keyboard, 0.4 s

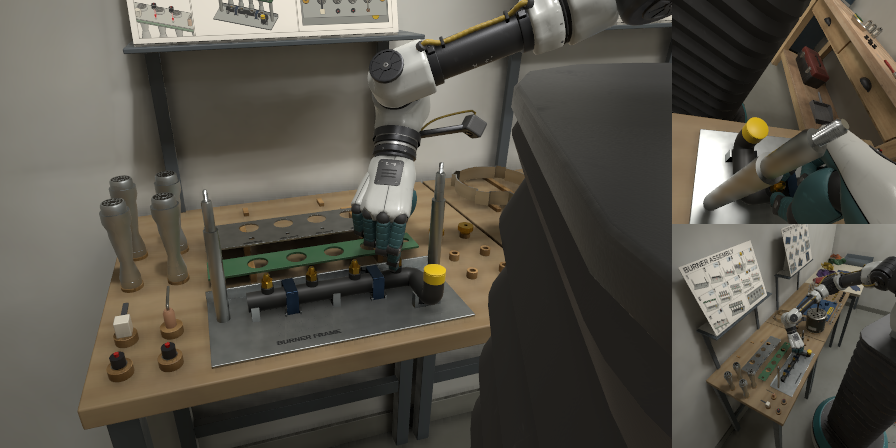R 75 339 583, 1 100 0, -30 0 -95, 2, tips 13 34 123, 16 58 124, 6 44 68, -10 40 60, -21 41 54. Base. Camera 393, -1 44 90, 100 2 0

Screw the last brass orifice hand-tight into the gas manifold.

> e15 z2 thumb -4 -11 3 index -1 8 2 middle 0 0 1 ring 0 0 2 little 0 0 1
